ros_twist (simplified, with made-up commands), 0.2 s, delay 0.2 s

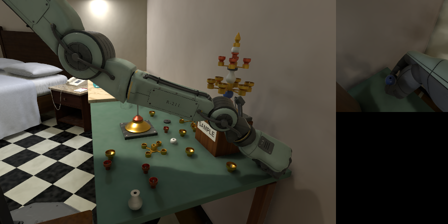R 854 -41 19, 36 44 -82, 77 -64 0, 16, tips 20 31 148, 20 79 150, 8 53 86, -14 49 77. Base. Camera 493 -496 366, 9 93 -37, 100 -8 5

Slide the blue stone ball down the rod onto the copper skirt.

twist: {linear: {x: -0.009, y: -0.002, z: 0.017}, angular: {x: 0.02, y: -0.01, z: 0.02}}
gripper: {position: 0.001}
thumb: {thumb_x: 0.000, thumb_y: 0.000, thumb_z: 0.000}
index: {index_x: 0.000, index_y: 0.000, index_z: 0.000}
middle: {middle_x: 0.000, middle_y: 0.000, middle_z: -0.012}
ring: {ring_x: 0.000, ring_y: 0.003, ring_z: -0.008}
cmd_vel: {linear: {x: 0.000, y: 0.000}, angular: {z: 0.00}}
